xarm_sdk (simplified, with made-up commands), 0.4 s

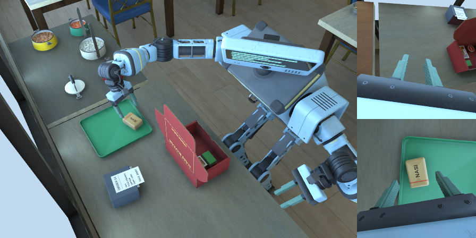R 638 -307 96, -11 30 -95, 95 33 -1, 82. L 437 418 224, 72 -26 -64, -33 -94 1, 35. Base. Camera 934 620 1175, -33 -54 -78, -84 54 -2
right.set_servo_cartesian([637.7, -307.1, 95.7, -179.3, -18.7, 108.7])
right.set_gripper_position(631)
left.set_servo_cartesian([437.3, 418.1, 224.4, 179.5, -50.2, -19.2])
left.set_gripper_position(273)
base.move(0.0, 0.0, 0.0)

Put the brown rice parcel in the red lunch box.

right.set_servo_cartesian([637.1, -303.3, 61.5, -179.3, -18.7, 107.5])
right.set_gripper_position(560)
left.set_servo_cartesian([437.3, 418.1, 224.5, 179.6, -50.2, -19.2])
base.move(0.0, -0.1, 0.0)
